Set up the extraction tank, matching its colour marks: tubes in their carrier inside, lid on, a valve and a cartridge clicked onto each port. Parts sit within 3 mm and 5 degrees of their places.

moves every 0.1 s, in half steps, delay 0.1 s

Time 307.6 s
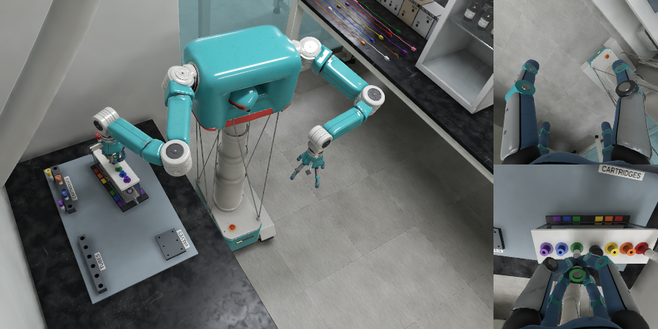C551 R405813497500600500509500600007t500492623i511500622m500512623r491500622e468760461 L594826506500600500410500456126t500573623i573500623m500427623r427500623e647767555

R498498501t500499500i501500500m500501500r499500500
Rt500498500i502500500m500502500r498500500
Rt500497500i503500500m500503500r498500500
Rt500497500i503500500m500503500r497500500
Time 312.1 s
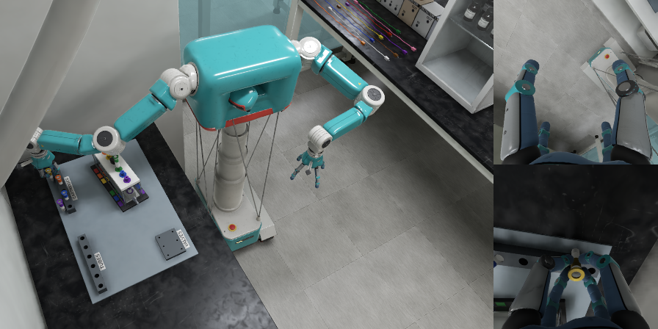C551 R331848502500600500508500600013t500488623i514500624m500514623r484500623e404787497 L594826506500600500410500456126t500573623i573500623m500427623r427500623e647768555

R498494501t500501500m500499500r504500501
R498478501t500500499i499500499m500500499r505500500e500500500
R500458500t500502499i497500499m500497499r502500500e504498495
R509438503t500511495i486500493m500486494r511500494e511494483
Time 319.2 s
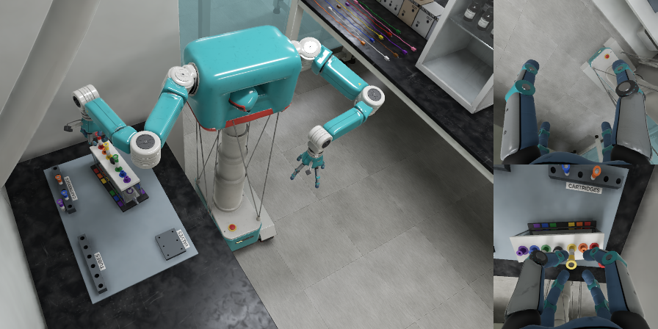C551 R382801508497600502513498599033t500477623i523500623m500523623r476500623e441753463 L594826506500600500410500456126t500573623i573500623m500427623r427500623e647767555

R413568474499506498500e446522519
R417572473499508498500e443538523
R417570476497508499500e444544527
R417572476498506501500e442540531
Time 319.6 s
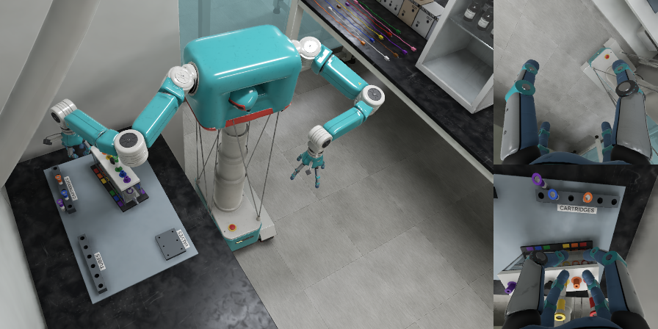C551 R364816502499600501519499598033t500477623i523500623m500523623r476500623e429760468 L594826506500600500410500456126t500573623i573500623m500427623r427500623e647768555

R418568477500506500500
R420570476499506498500
R425570477497506499500
R446562483498504501500e460544538
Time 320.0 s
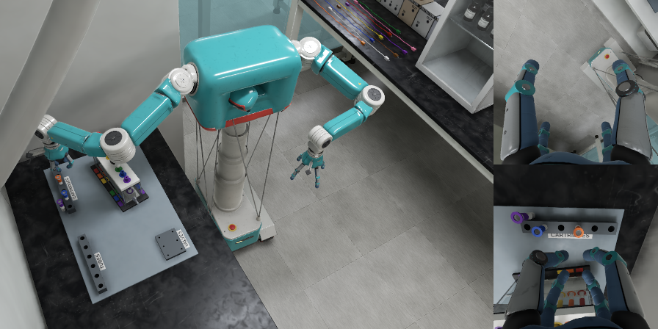C551 R347832497500600500523500597033t500477623i523500623m500523623r476500623e416766476 L594826506500600500410500456126t500573623i573500623m500427623r427500623e647768555

R468548492e481550529
R488526496500502500500e494534516
R497508499
hold
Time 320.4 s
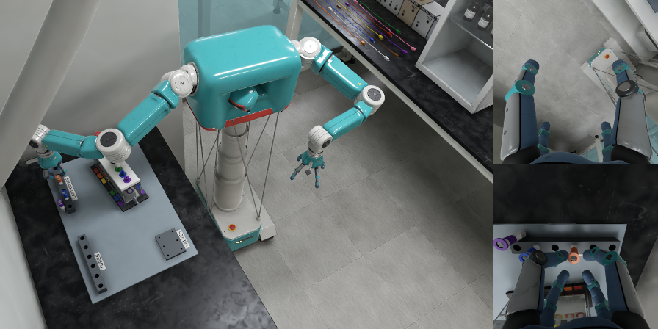C551 R342839495500600500525500597033t500477623i523500623m500523623r476500623e413773481 L593826506500600500410500456126t500573623i573500623m500427623r427500623e647768555

hold
R502508499
R503520498e508522504
R504528499e508536509
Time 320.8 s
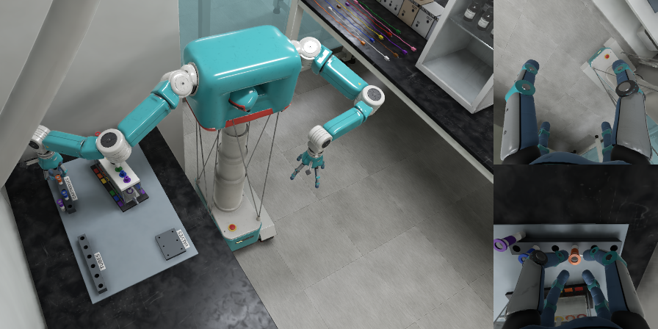C551 R343840495500600500525500597033t500477623i523500623m500523623r476500623e413774481 L594826506500600500410500456126t500573623i573500623m500427623r427500623e647768555

R501530502t500504500i495500500m500496500r504500500e506540513
R498528501m500495500r505500500e505538516
R498524501t500504500i495500500m500495500r505500500e506528513
R501514502t500504500i494500500m500494500r505500500
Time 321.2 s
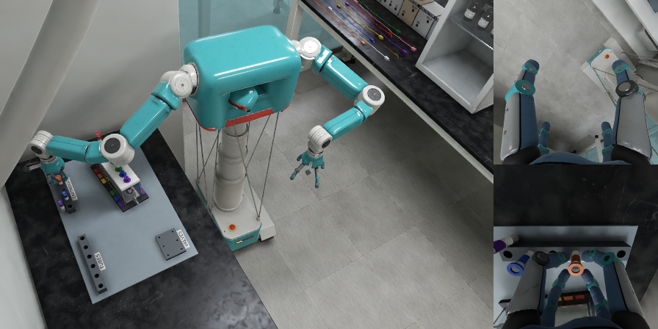C551 R343847495500600500525500597027t500480623i520500623m500520623r480500623e414782483 L593826506500600500410500456126t500573623i573500623m500427623r427500623e647768555

Rt500504500i494500500m500494500r505500500
Rt500504500i494500500m500494500r505500500
R498496501t500504501i494500500m500494500r506500500
Rt500504501i494500500m500494500r506500500
